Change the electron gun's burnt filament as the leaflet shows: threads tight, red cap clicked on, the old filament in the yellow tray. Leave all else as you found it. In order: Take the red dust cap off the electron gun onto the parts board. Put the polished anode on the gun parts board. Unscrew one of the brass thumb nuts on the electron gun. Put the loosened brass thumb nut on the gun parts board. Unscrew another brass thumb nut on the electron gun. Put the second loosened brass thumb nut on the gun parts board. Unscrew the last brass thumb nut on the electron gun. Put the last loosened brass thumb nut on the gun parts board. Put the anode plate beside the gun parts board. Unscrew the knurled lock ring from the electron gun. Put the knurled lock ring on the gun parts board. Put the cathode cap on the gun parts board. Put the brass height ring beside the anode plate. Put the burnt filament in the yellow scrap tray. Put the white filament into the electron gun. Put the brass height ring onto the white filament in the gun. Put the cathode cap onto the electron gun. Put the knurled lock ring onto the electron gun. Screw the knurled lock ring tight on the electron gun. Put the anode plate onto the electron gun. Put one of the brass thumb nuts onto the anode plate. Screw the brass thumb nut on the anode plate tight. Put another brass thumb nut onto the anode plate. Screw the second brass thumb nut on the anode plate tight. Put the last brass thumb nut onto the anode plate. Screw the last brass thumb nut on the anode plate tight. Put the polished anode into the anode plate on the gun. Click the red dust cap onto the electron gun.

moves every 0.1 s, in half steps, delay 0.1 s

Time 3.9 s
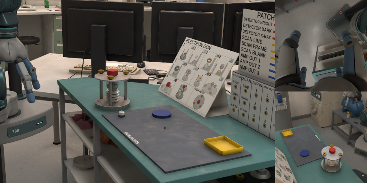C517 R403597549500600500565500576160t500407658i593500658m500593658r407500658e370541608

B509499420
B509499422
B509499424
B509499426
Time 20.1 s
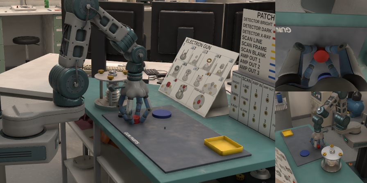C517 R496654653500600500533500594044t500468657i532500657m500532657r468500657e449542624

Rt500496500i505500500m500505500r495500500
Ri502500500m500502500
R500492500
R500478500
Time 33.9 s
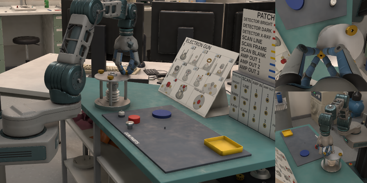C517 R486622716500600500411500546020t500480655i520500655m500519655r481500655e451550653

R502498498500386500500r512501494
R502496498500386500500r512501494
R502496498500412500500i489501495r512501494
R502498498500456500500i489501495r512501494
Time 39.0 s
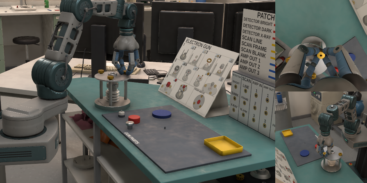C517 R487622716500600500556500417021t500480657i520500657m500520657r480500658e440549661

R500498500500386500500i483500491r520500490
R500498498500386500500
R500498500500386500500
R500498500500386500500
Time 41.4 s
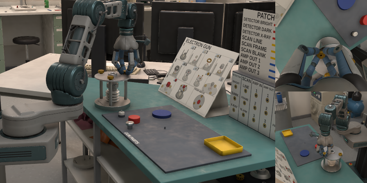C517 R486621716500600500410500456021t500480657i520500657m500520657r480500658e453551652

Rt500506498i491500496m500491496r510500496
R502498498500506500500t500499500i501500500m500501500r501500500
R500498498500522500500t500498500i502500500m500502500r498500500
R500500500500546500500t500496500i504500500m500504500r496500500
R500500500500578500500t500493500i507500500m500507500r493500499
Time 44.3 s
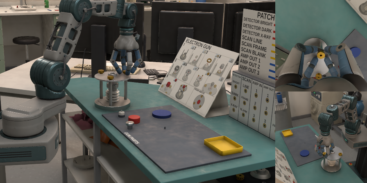C517 R487621716500600500517500401037t500472657i528500657m500528657r472500657e440549662

hold
hold
hold
Rt500511500i488500500m500489500r511500500
hold
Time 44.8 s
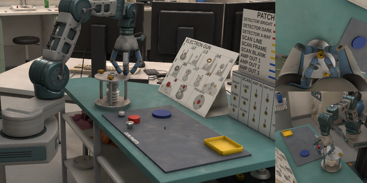C517 R487621716500600500497500400037t500472657i528500657m500528657r472500657e439549662

R500500500500494500500t500510500m500489500r511500500
R500500500500488500500t500501499i497500498m500498499r503500498
R500500500500476500500t500504496i492500494m500493495r509500494
R500502500500462500500t500509494i485500491m500487492r515500491
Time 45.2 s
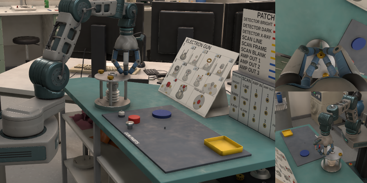C517 R487621716500600500501500400022t500479658i520500659m500521658r479500659e439549662

R500500498500432500500t500510494i484500491m500485491r516500491
R500498498500402500500t500509496m500486493
R500498498500388500500
R500496498500386500500t500508496m500487493
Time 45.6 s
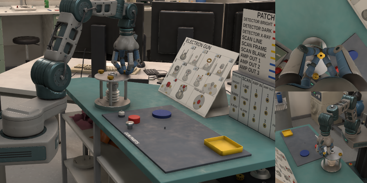C517 R487622716500600500547500412020t500480656i519500656m500519656r480500656e440549661

R500496498500386500500
R500498498500386500500
R500496498500386500500
R500496498500386502500
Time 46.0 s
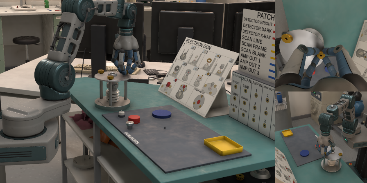C517 R486622716501600500597499475020t500480656i519500656m500519656r480500656e442549659

R500496498500386502500
R500496498500386500500
R500496498500386500500e507500495
R502498498500386500500
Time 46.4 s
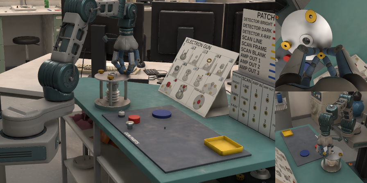C517 R486621716500600500583500555020t500480656i519500656m500520656r480500656e445549657

R502498498500386500500
R502496498500386500500
R502496500500386500500
R502496500500386500500
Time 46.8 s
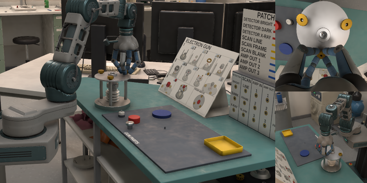C517 R486621716500600500515500599020t500480656i519500657m500520656r480500656e447549656

R502496498500386500500
R502498500500386500500
R500496500500388500500
R500496500500388500500
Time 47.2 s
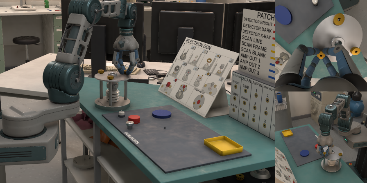C517 R486621716500600500437500578020t500480656i519500657m500520656r480500656e450550654

R502496500500386500500
R502496498502384500500
R500498498502386500500
R500498500500394500500
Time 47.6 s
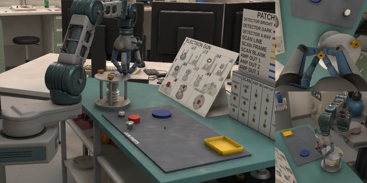C517 R487621716500600500400500506020t500481656i519500656m500520656r480500656e452551653

R500496500500432500500
R500496500500474500500
hold
hold
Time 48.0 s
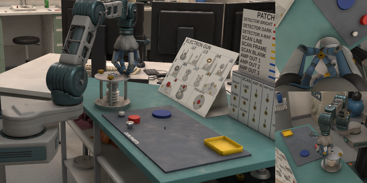C517 R487621716500600500410499456020t500480656i519500656m500520656r480500656e453551652

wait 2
Rt500504499i492500497m500493497r507500497
R500498500500504500500t500501500i499500500m500499500r499500500
R500498500500522500500t500498500i502500500m500502500r498500500
R500498500500546500500t500496500i504500500m500504500r496500500
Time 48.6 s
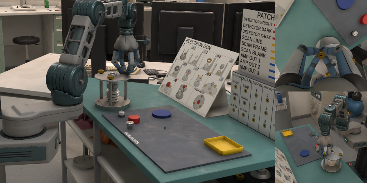C517 R487621716500600500409500459022t500480656i520500657m500521657r479500657e453551652

R500498500500576500500
R500500498500600500500
R500500498500610500500i503500500m500501500r498500500
R500500500500614500500t500498500i503500500m500502500r498500500
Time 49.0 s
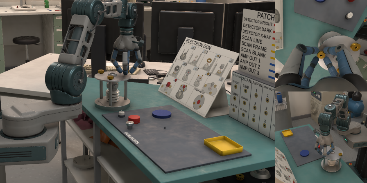C517 R487621716500600500401500517029t500476656i524500657m500524656r476500657e452551653

R500500500500614500500t500497501i503500501m500503501r497500501
R500500500500614500500t500497501i502500500
R500500500500614500500i502500500m500502501
R498500500498614500500
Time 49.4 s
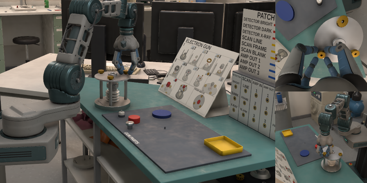C517 R487621716500600501446500584034t500473657i527500657m500527657r473500657e450550654

R500500500498614500500t500499500r499500500
R500500500500614500500m500501500
R500500498502614500500
R500500498500614500500e484496512
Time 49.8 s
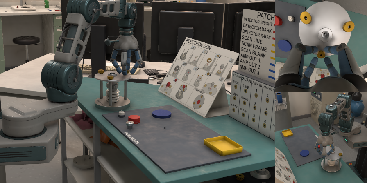C517 R487621716500600500527500596036t500472657i528500657m500527657r472500657e448549655

R500498500500614500500
R498500502500614500500
R500500498500614500500
R500500498500614500500
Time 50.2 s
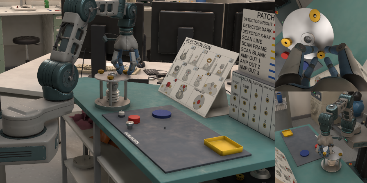C517 R487621716500600500589500545037t500472657i528500657m500528657r472500657e444548657

R500498500500612500500
R500498500500612500500
R500500500500614500500
R500500500500614500500
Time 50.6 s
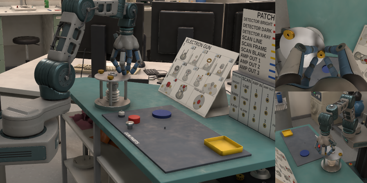C517 R487621716500600500593500464037t500472657i528500657m500528657r472500657e442549659

R500500500500614500500
R500500500500614500500
R500500500500614498500
R500500500500606498500
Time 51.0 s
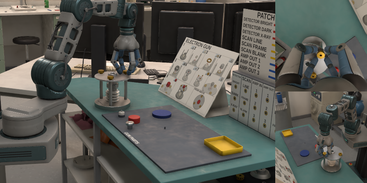C517 R487621716499600500536500407037t500472657i528500657m500528657r472500657e440549661

R498498500500568500500
hold
R502500498500504500500
R500500500
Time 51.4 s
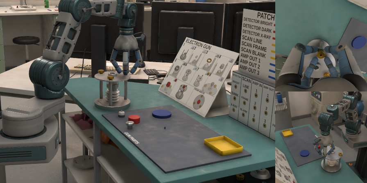C517 R487621716500600500496500400037t500472657i528500657m500528657r472500657e439549662

R500500500
Rt500511500i489500500m500488500r512500500
R500500500500498500500
R500500500500496500500t500506500i494500500m500494500r506500500
R500500500500492500500t500503498i495500498m500495497r506500497
R500500500500482500500t500506496i491500495m500490494r510500494
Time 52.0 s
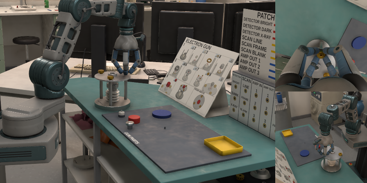C517 R487621716500600500498500400023t500479658i521500658m500521659r479500659e439549662

R500500500500470500500t500508496i489500494m500487493r513500493
R500500498500446500500i489500494
R500498498500416500500
R500498498500394500500r513500494
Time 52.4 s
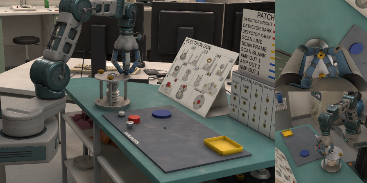C517 R487621716500600500521500402021t500480657i520500657m500520657r480500657e440549661

R500498498500388500500t500508496i487500494m500486493r515500493
R500498498500386500500t500510495i485500492m500484492r516500491
R500498498500386500500
R500498498500386500500r516500491
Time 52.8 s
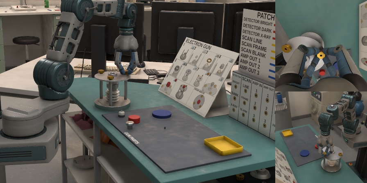C517 R486621716500600500584500446020t500480657i520500656m500520657r480500657e442548660

R500498498500386500500
R500498498500386502500
R502498500500386502500e509502497
R502498500500386500500
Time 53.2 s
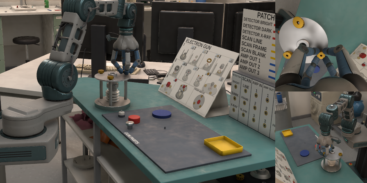C517 R486621716500600500596500526020t500481656i519500656m500520657r480500657e444548658

R500498498500386500500
R502498498500386500500
R502498498500386500500
R500498500500386500500
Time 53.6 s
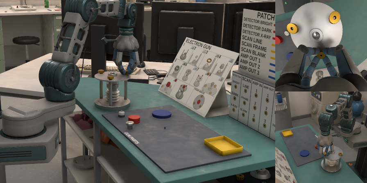C517 R486621716500600500545500589020t500480656i520500656m500520657r480500656e446549656

R502498500500386500500
R502498500500386500500
R502498500500386500500
R500498498500386500500
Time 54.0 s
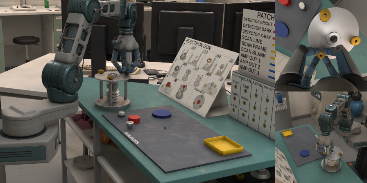C517 R487621716500600500464500593020t500481656i519500656m500520657r480500656e449549655

R500498498500386500500
R500498500500386500500
R500498500500386500500
R500498500500386500500
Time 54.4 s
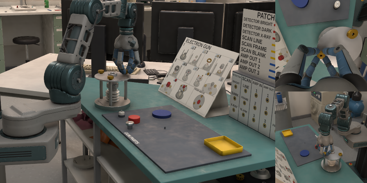C517 R487621716500600500407500536020t500481656i519500656m500520657r480500656e451550653

R500496498500386500500
R500496500502410500500
R500498500502454500500
hold
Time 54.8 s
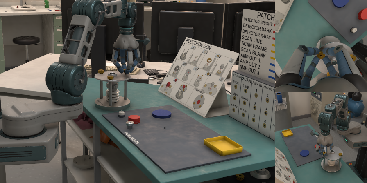C517 R487620716500600500408500461020t500481656i519500656m500520657r480500656e453551652

Rt500507497i488500494m499486493r513500494
Rt500505498i491500496m499489495r510500496
R500498500m499489495
R500492500t500506497m499489495r511500495
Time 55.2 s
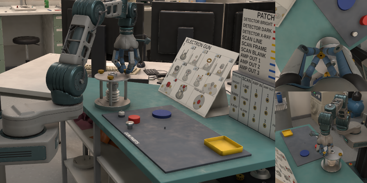C517 R487620716500600500410500456020t500480657i519500656m500520657r480500657e453551652

R501484496500506500500m499489495
R505474485500534500500
R511468469500564500500
R520476440498578500500i490500495m499488494r512500494
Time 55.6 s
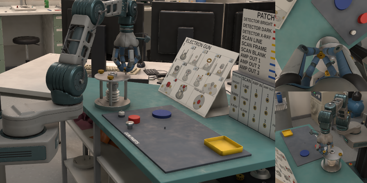C517 R487617715500600500406500465021t500480656i520500656m500520657r480500657e452550651

R528490415498582500500t500508496i488500494m499486493r514500493
R536498394500582500500t500509496i486500493m499485492r516500492
R539502383500580500500i485500493m499484492
R542512381500580502500m499484492
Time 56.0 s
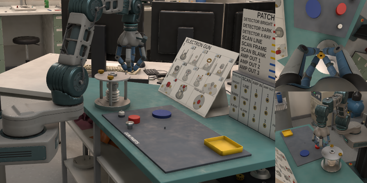C517 R493614698500600500403500523020t500480656i519500656m500520657r480500657e451545639

R539526383500582502500m499484492
R539544389498582502500
R536556394498580500500m499484492e492494460
R535564398498580500500m499484492e497496469
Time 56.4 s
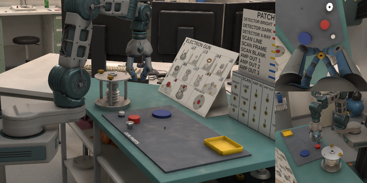C517 R501620674500600500432500574020t500480656i519500656m500520657r480500657e450542624

R533566398500580500500m499484492e505498472
R535568396500580500500m499484492
R532568402500576500500m499484492
R524572427498548500500m499484492
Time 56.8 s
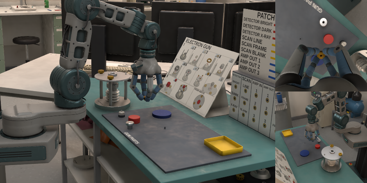C517 R509634652500600501485499599020t500480656i519500656m500520657r480500657e451542618

R516574454498518500500m499484492r516499492
R508568479m498484492r516499492
R501554494i486499493m498484492r516499492
R498534502i486499493m498484492r516499492
